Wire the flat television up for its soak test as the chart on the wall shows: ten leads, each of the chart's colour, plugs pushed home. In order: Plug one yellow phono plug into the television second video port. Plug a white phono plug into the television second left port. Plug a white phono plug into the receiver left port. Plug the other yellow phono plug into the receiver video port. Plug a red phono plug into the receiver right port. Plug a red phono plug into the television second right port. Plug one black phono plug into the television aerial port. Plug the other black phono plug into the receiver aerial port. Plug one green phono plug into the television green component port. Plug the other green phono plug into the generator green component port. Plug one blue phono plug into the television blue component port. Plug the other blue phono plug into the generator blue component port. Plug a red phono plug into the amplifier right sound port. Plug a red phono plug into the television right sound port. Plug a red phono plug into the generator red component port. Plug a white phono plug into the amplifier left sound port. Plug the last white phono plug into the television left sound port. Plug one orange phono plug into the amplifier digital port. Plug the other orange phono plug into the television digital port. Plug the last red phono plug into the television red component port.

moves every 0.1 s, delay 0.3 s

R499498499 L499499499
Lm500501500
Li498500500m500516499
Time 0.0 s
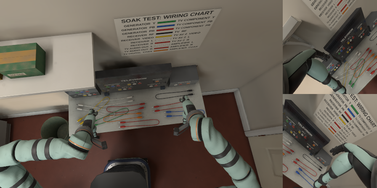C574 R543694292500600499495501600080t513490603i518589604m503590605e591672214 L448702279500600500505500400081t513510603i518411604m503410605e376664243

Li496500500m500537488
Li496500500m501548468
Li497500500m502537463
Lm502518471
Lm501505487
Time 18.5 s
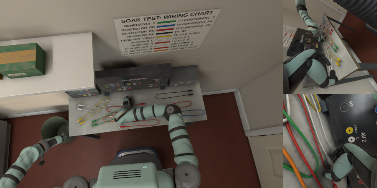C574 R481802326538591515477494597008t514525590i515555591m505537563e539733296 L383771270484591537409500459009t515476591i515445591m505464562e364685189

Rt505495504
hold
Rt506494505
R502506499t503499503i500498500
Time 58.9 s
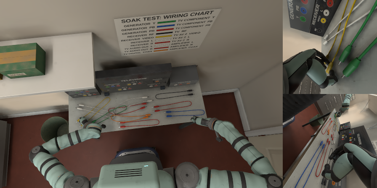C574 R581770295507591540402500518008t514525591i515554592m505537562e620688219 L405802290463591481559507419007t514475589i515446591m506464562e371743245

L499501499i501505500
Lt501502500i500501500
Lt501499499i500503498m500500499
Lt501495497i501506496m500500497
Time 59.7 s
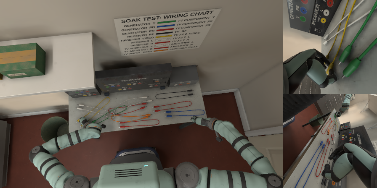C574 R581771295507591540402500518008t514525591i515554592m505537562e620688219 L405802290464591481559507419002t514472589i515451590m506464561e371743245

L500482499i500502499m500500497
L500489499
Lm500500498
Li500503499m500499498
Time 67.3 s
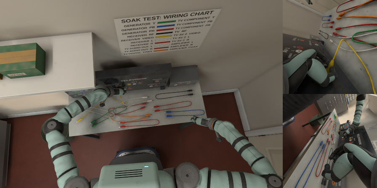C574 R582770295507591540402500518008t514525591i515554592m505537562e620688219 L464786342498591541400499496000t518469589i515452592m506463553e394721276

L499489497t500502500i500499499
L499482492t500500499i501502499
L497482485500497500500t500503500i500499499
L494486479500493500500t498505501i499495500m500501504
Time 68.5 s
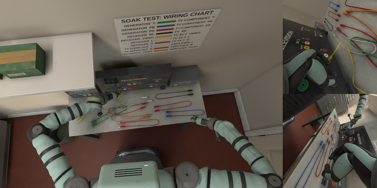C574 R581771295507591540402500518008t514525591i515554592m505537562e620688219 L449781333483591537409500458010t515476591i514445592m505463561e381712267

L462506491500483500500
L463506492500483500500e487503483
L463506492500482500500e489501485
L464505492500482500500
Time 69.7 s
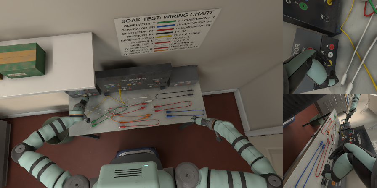C574 R581770295507591540402500518008t514525591i515554592m505537562e620688219 L405789323462592514466500406010t515476591i514445592m505464562e366718248

L495500498500495501500
L498499499
hold
hold
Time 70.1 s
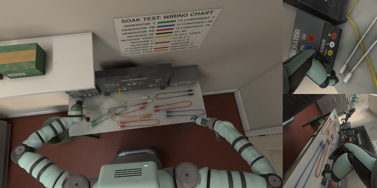C574 R581770295507591540402500518008t514525591i515554592m505537562e620688219 L399790322460591507483500402010t515476591i514445592m505464562e365719247

L508503497501502499500
L516509496501504499500
L514515496500503500500
L509518497500502500500
L502518499e505510505
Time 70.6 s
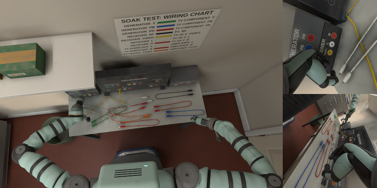C574 R581770295507591540402500518008t514525591i515554592m505537562e620688219 L400791322460591508482500402010t515476591i514445592m505464562e365720247

L497516500
L492509500
L488502501
L487500502
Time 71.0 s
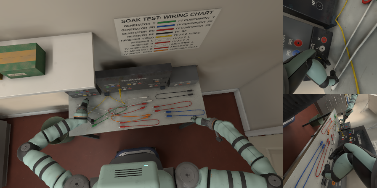C574 R581771295507591540402500518008t514525591i515554592m505537562e620688219 L404799321460591509478500402010t515476591i514445592m505464562e367725249

L489502501
L493502500t499500500
hold
hold
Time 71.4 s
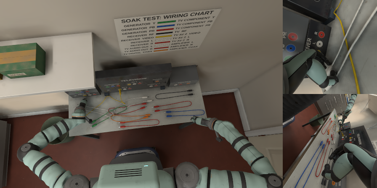C574 R581770295507591540402500518008t514525591i515554592m505537562e620688219 L400802322460591509478501402010t515476591i514445592m505464562e367725248

Lt500498501i500502501
Lt500496501i500504501
hold
Li500505500
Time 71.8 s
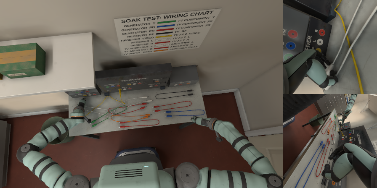C574 R582771295507591540402500518008t514525591i515554592m505537562e620688219 L399802322461591510478501402009t514476590i515445591m505464562e367725247

Lt501498500i501505500
hold
Lt500503500i500500501
Lt501498499i501503499m500500499
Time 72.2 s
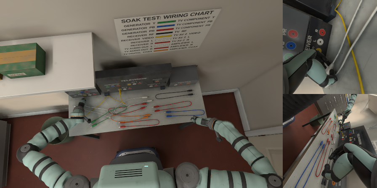C574 R582771295507591540402500518008t514525591i515554592m505537562e620688219 L399802322461591510478501402004t514473591i515449591m505464562e367725247

Lt501495497i501506497m500500497
Lt501492496i501508496
L499500498m500500497
L499493498m500500497
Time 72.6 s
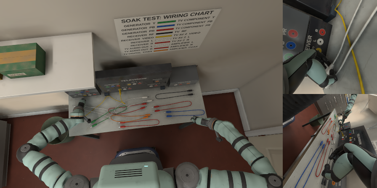C574 R581771295507591540402500518008t514525591i515554592m505537562e620688219 L399802322461591510478501402004t514473590i515450591m505464562e367725247

L500485499
L500480499t501495498i501505498m500500497
L500481499t500498499i500503499
L500488499m500500498
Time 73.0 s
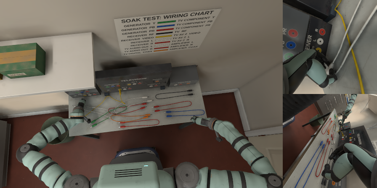C574 R581771295507591540402500518008t514525591i515554592m505537562e620688219 L398801322461591509478501402002t515472589i515452591m505463558e366725247

Lm500499498
Lt501497499
hold
Lt501496499i501504499
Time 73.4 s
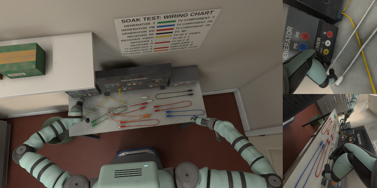C574 R581770295507591540402500518008t514525591i515554592m505537562e620688219 L399794322460591509478501402002t515472590i515452591m505463555e365721246

L502497499499504501500t500495498i501505498
L504496500498508502500m500500499
L506494500497511502500t500494498i501506497
L508493500496514503500
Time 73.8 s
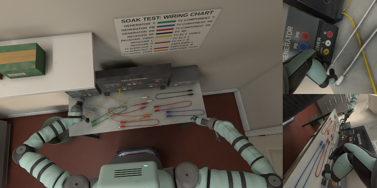C574 R581770295507591540402500518008t514525591i515554592m505537562e620688219 L399794322460591509478501402002t515472590i515452591m505462554e365721246

L509493500496516503500
L510493500496516503500
L511494500496516504500e504489508
L512494500496516503500
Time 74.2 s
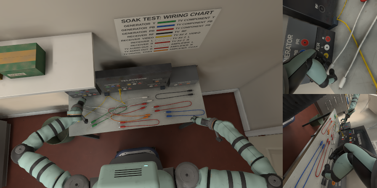C574 R581770295507591540402500518008t514525591i515554592m505537562e620688219 L401793322459590512462495407002t515472590i516452591m505462553e365718247

L513494501496515503500
L513494501496514503500
L514495500496514503500
L515496500497513503500
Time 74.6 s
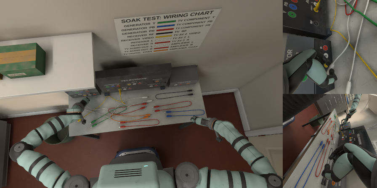C574 R581770295508591540402500518008t514525591i515554592m505537562e620688219 L406790323457589517441487420002t514472590i516452591m505462553e366713249

L516496501497513502500
L517496501496512502500
L518497501497512503500
L519498501497512502500
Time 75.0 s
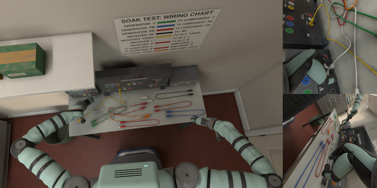C574 R581770295508591540402500518008t514525591i515554592m505537562e620688219 L412789324457588522426480435002t514472590i516452591m505462553e369711253

L521498501497511502500
L523497501497510502500
L524497501497510502500
L526497501498511502500
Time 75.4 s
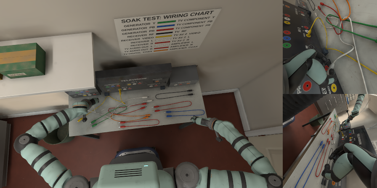C574 R581770295508591540402500518008t514525591i515554592m505537562e620688219 L421788325458587525416474452002t514472590i516452591m505462553e372709258

L528496501498510502500
L529494502498510502500
L530492502498509502500
L531490502498507502500e523494518
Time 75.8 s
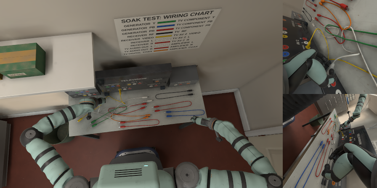C574 R581770295508591540402500518008t514525591i515554592m505537562e620688219 L432787326459587528411469467002t514472590i516452591m505462553e378709265

L531489502499506501500
L531488502499505500500
L532488502499504500500
L533488502499504501500
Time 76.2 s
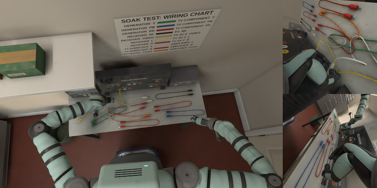C574 R581771295508591540402500518008t514525591i515554592m505537562e620688219 L445784327460586531408465481002t514472590i516452591m505462553e387708272

L537491503499504501500
L539496504500503500500
L530507506500502500500t502493497
L518516510t502492497i501507497
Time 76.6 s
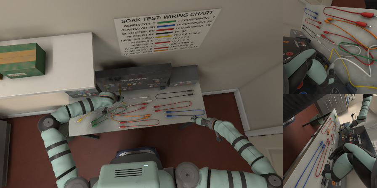C574 R581771295508591540402500518008t514525591i515554592m505537562e620688219 L460780329461587532408463488002t514472590i516452591m505462553e398706278

L505516513t502491496i502509496
L496511513t502490495i502510494
L495504508t502489494i502511493
Lt502487493i501512492
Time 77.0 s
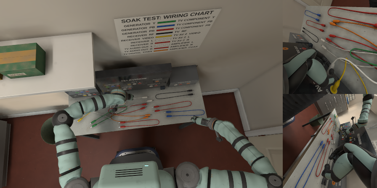C574 R582771295507591540402500518008t514525591i515554592m505537562e620688219 L474783332462587532408462491002t515472590i515452591m505462553e410710283

Lt501489495i501510494
Lt501493497i501507496m500500499
L499499499t501495498i500506497
L499499500501500500500
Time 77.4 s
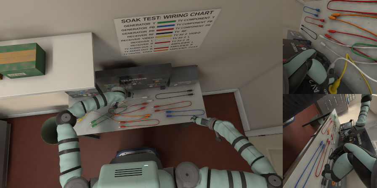C574 R581770295507591540402500518008t514525591i515554592m505537562e620688219 L473786336462587532408463491001t515471590i516452592m505462553e411713284

L498499501
Li501505497
hold
L500498499
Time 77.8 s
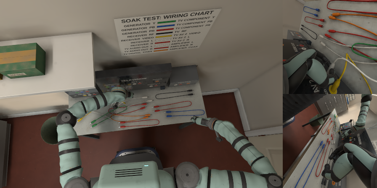C574 R582771295507591540402500518008t514525591i515554592m505537562e620688219 L473786336462586533408463491002t515472590i516452592m505462552e411713284

hold
hold
L499498499
L500497500
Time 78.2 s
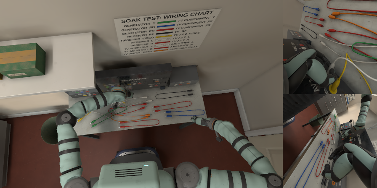C574 R581771295507591540402500518008t514525591i515554592m505537562e620688219 L473786337462586533408463491002t515472590i516452592m505462552e411713284

L500497502
L499498504
L499498504
L499498503
L499499502
